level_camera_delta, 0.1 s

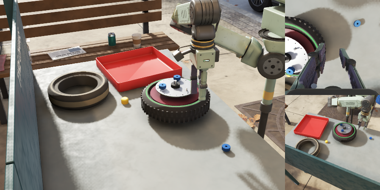R 157 506 907, 0 100 1, 14 0 -99, 33. Camera 1547, -2 49 87, 100 4 0

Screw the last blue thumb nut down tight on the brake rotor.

R529521466499446500500
